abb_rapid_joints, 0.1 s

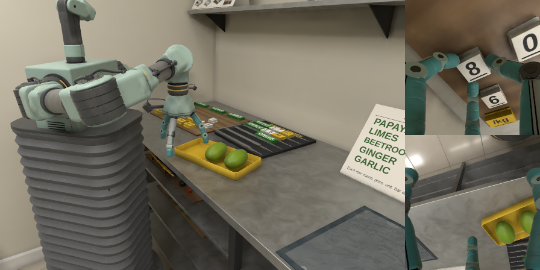R joints 99 31 -82 110 -120 122 128, 440 -110 188, 0 0 -100, 0 100 0, 142, tips 0 -82 147, 71 41 147, -71 41 147. L joints -50 73 67 46 -147 115 -134, 109 830 29, 0 0 -100, 79 -61 0, 40, tips 0 28 146, 25 -14 146, -24 -14 146. Torso joints 345. Base. Camera 727 -880 523, -25 90 -36, 96 27 0
T_ROB_R: MoveAbsJ [99.4,30.8,-82.4,110.0,-120.2,122.3,128.5], vmax, fine, tool0;
T_ROB_R: g_MoveTo 142.1;
T_ROB_R: Set_thumb [0.0,-81.8,146.7];
T_ROB_R: Set_index [70.7,40.8,146.7];
T_ROB_R: Set_middle [-70.7,40.8,146.7];
T_ROB_L: MoveAbsJ [-49.8,73.2,66.9,46.4,-146.8,114.5,-134.1], vmax, fine, tool0;
T_ROB_L: g_MoveTo 40.2;
T_ROB_L: Set_thumb [0.0,27.7,146.4];
T_ROB_L: Set_index [25.0,-14.1,146.2];
T_ROB_L: Set_middle [-24.4,-13.6,146.3];
Set_torso [344.8];
Set_base [0.0,0.0,0.0];

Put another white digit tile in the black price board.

T_ROB_L: MoveAbsJ [-50.8,73.2,68.2,46.8,-147.2,115.3,-134.3], vmax, fine, tool0;
T_ROB_L: g_MoveTo 22.7;
T_ROB_L: Set_thumb [0.0,20.7,143.4];
T_ROB_L: Set_index [14.0,-8.1,142.2];
T_ROB_L: Set_middle [-14.4,-7.7,142.3];
